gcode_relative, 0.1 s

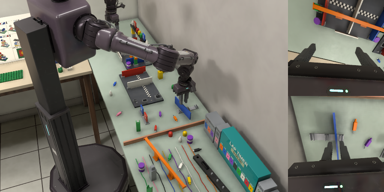R 458 -384 856, -1 0 -100, -97 25 1, 19. L 548 346 973, 0 0 -100, -18 -98 0, 110. Base. Camera -514 -1220 1963, 49 59 -64, 75 -66 -3

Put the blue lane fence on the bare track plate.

T1 G91 G1 X-1.1 Y-0.2 Z-5.9
